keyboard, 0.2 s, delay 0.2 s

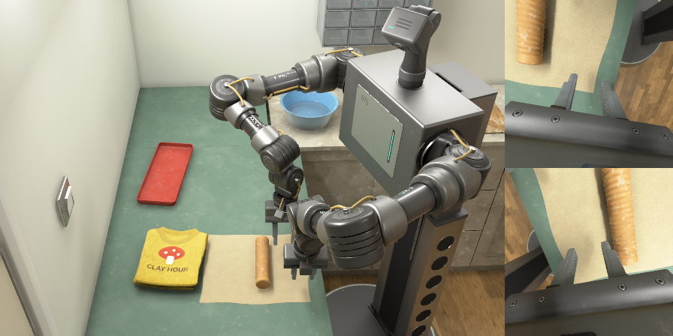R 87 1168 1123, 0 98 -21, -100 0 0, 39. L 132 1162 991, 0 98 21, 100 0 -1, 37. Base. Camera 1233, 0 63 78, 100 0 0

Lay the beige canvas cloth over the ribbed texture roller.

R> d16 f2 w10 L> d1 f2 w3
